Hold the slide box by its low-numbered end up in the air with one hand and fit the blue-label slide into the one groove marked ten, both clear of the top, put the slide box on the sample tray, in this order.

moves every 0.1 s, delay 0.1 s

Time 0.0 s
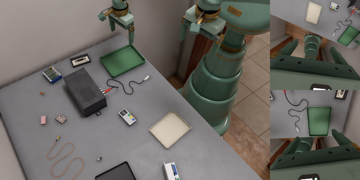C555 R482689455500600501429499571110e506620521 L549644392500600500429500571110e616576366

hold
R500499500
L500502500
Re499502501 L501504500e500501500
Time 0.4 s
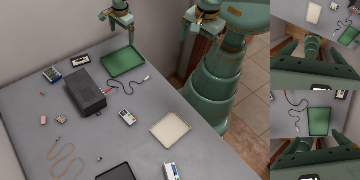C555 R482689455500600501429499571110e506620521 L549645392500600500429500571110e616576366

Re498504502 L501505500e500502500
Re498505502 L500507501e499505500
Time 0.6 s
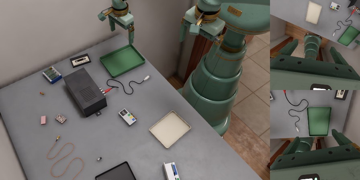C555 R482689455500600500429500571110e506620521 L549646392500600500429500571110e616576366

Re497505502 L500509501e499508500
Re497506503 L501511500e499509499
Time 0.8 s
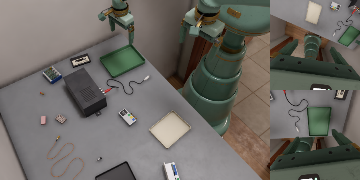C555 R482689455500600500429499571110e505621522 L549647392500600500429500571110e616578366

R501499501e497508503 L501513500e500511499
Re496508503 L500514500e499512499
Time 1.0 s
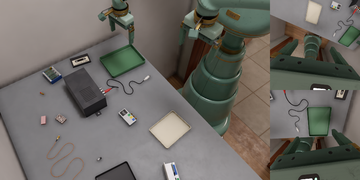C555 R482689455500600500430499571110e505622522 L549650392500600500429500571110e616580366

R500499500e496509502 L500516500e499515499
Re496510502 L500517500e499516498
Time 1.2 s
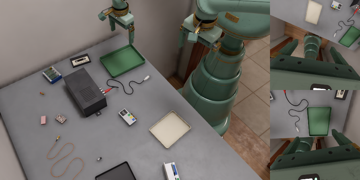C555 R483689455500600500430500571110e504624523 L549653392500600500429500571110e615582366

Re495510502 L501518500e499517498
Re495511502 L501520500e499518498
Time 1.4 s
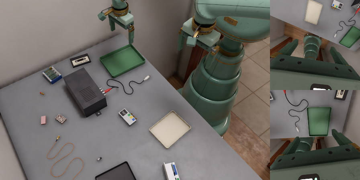C555 R482689455500600500430499571110e503626523 L549657392500600500429500571110e615586366

Re495511502 L500520500e498518498
Re495511502 L500521501e498519498
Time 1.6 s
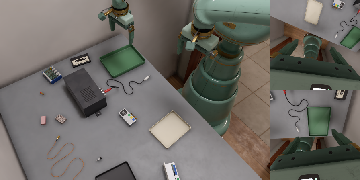C555 R482689454500600500429500571110e502629524 L549662392500600500429500571110e615590365

Re495511502 L499521502e498519497
Re495511502 L498522502e498520497
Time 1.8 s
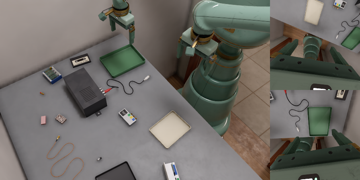C555 R483688454499600500429499571110e501631524 L550666391500600500429499571110e615594365

R497501504e495511501 L496522503e498520497
R496501503 L495499504
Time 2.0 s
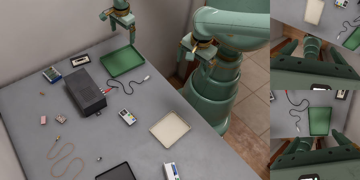C555 R483688454499600501429499571110e500633524 L551671391500600500429499571110e614598364

R496502504
hold
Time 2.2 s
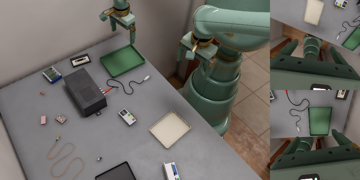C555 R484688453500600501429499571110e500633524 L550670391499600500429499571110e614597364

hold
hold
R498501502
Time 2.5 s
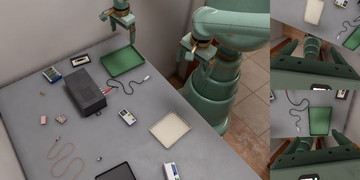C555 R484688453500600501429499571110e500633524 L550670391499600500429499571110e614597364

R500501499
R501502497
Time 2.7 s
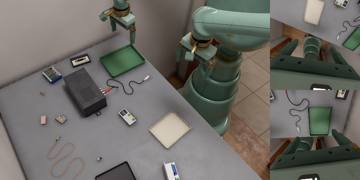C555 R484688453500600501429499571110e500633524 L550670391499600500429499571110e614597364

R501503495
hold
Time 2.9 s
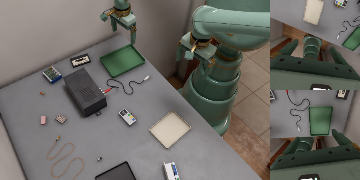C555 R484688453500600501430499571110e500633523 L550670392500600500429500571110e614597365

R499501502
R499500504
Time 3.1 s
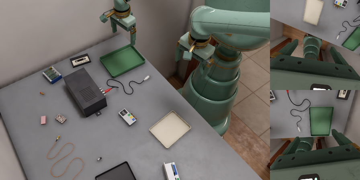C555 R484689452500600501430500571110e500634522 L549671392500600500429500571110e614597365

hold
R500497499500501500500
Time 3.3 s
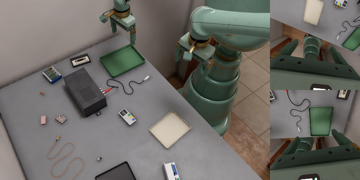C555 R484689452500600501429499571110e500634523 L549671392500600500429500571110e614597364

R500494494500503500500
R499488484500507500497
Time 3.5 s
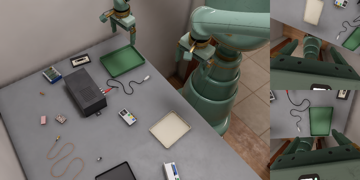C555 R484689452500600501430499571110e500633522 L549671392500600500429500571110e614597364

R498481473500511500500
R498475465500514500496
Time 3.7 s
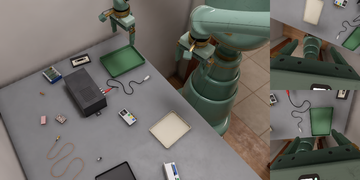C555 R484686449500600501434500575107e499633519 L549670392500600500429500571110e614597364

R498471460500517500500
R498471461499517500500
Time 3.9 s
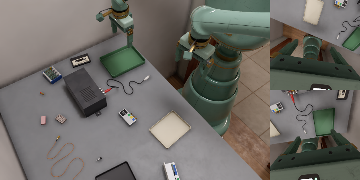C555 R483681441500600501442500581103e498630511 L549671392500600500429500571110e614597364

R498474464499515500500
R498479471500512501497
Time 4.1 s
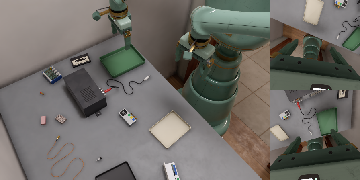C555 R483675432500600500453500588103e498627502 L549671392500600500429500571110e614597364

R499485480500508501500
R499491490499504500500
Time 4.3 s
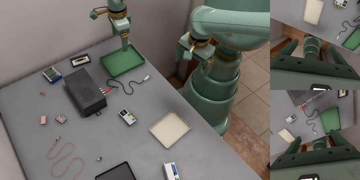C555 R482670425500600501462500593100e498623495 L549671392500600500429500571110e614597364

R500496496499502500500
hold
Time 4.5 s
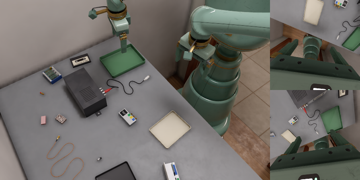C555 R482668423500600500466500594100e499622492 L549671392500600500429500571110e614597364

hold
hold
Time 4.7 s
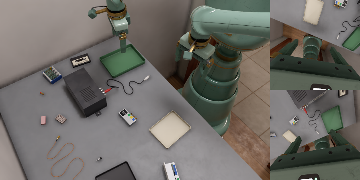C555 R482668422500600500466500594100e499622492 L549671392500600500429500571110e614597364

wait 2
R500499502
hold
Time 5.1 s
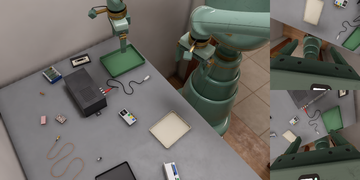C555 R482668422500600500466500594100e499622492 L549671392500600500429500571110e614597364

hold
hold
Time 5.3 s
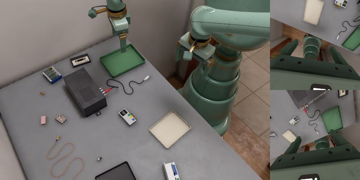C555 R482668423500600500466500594100e499622493 L549671392500600500429500571110e614597364

R501502500 L501501500
R500507500e498504500 L500507500e499505500
R500515500e496508501 L500515500e498511499
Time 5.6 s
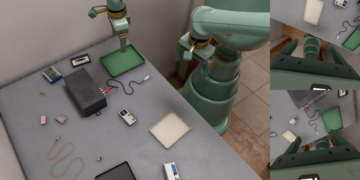C555 R482668423500600500466500594100e499622493 L549671392500600500429500571110e614597364

R500521500e495513502 L500521500e497517498
R500525500e495517501 L500525500e497520497
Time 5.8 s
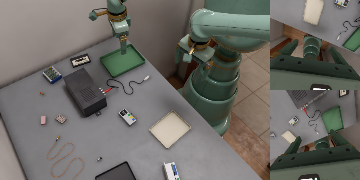C555 R482672423500600500466500594100e498624493 L549674392500600500429500571110e614600364

R501527501e496519501 L501526500e496522496
R500520500e496516500 L500520501e497518497
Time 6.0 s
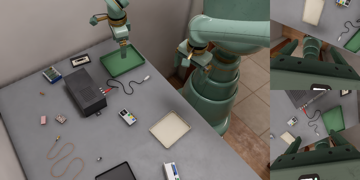C555 R482677423500600500466500594100e497628493 L549680392500600500429500571110e613605364

R500517500500500500500e496515500 L500518501e498517497
R501517501e495515500 L501517500e498517497
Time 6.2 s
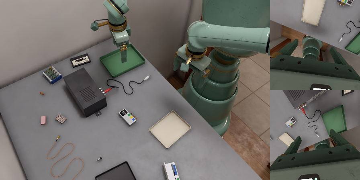C555 R482682423500600500466500594100e496631493 L549685392500600500429500571110e612609363

R500518501e495516501 L500518500e498517496
R500518500e495516500 L501518501e497518496
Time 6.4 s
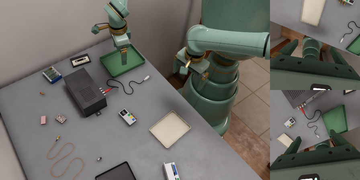C555 R482686423500600500466500594100e495635494 L549689392500600500429500571110e612612362

R501519500e495516500 L501518500e497518496
R501519501e495516501 L501519500e497518496
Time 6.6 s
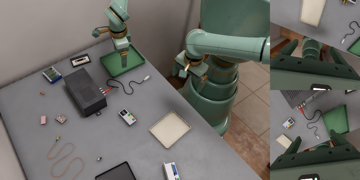C555 R482691423500600500466500594100e494638494 L549693392500600500429500571110e611617361

R501516501e495514501 L500517501e497516496
R500510500e494510501 L500511501e498512496
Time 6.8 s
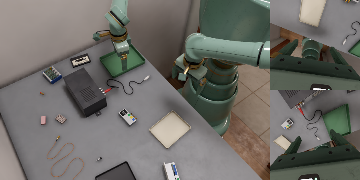C555 R482695423500600500466500594100e493642494 L549698392500600500429500571110e611621360

R501504501e496504501
L501500500
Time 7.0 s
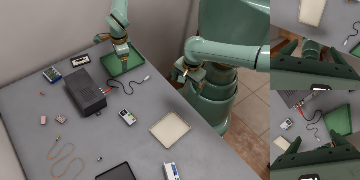C555 R482698423500600500466500594100e492644494 L549700392500600500429500571110e610623359

hold
R501500500
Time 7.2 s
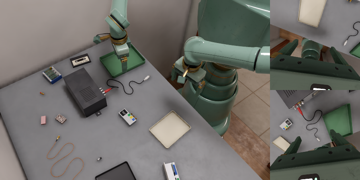C555 R482698423500600500466500594100e491644495 L549700392500600500429500571110e610623359

hold
hold
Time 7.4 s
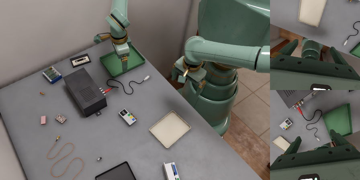C555 R482697423500600500466500594100e491644494 L549700392500600500429500571110e610624359

B501500500
B504500502
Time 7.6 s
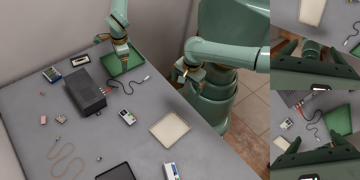C555 R482698423500600500466500594100e491644494 L549701392500600500429500571110e610624359

B507500504
B509500506
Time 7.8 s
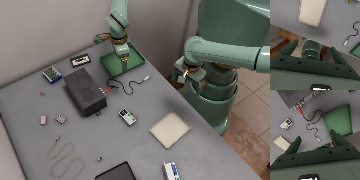C555 R482697422500600500466500594100e491644494 L549700392500600500429500571110e610624359

B512500508
B514500510
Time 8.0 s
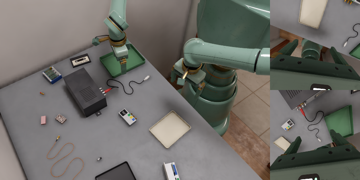C555 R481698419500600500465500594100e489644491 L548701389500600500429500570110e610624357

B516500511
B519500512
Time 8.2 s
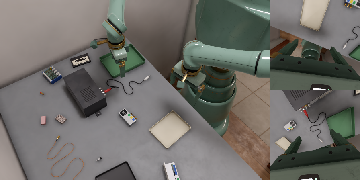C555 R479698415500600500464500593100e487644487 L547700386500600500427500569110e609624355

B520501513
B521501514
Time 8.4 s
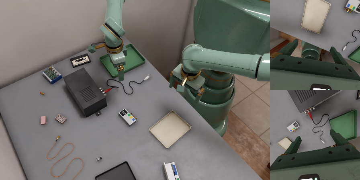C555 R478698410500600500462500593100e484644481 L546700382500600500426500568110e609624352

B523500515
B524500516
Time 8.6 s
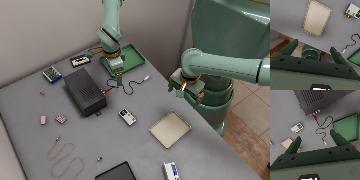C555 R476698403500600500460500592100e481644475 L545701377500600500425500566110e608624348

B523501516
B524501516
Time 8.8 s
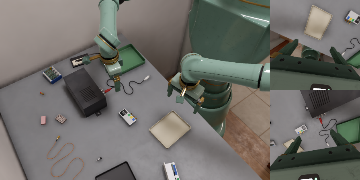C555 R474698396500600500458500591100e477644468 L544701371500600500423500564110e608624344

B524501515
B523501515
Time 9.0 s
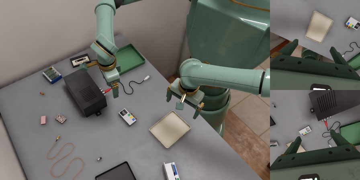C555 R473698388500600500456500590100e474644460 L543701365500600500422500562110e607624340

B522500515
B520500514
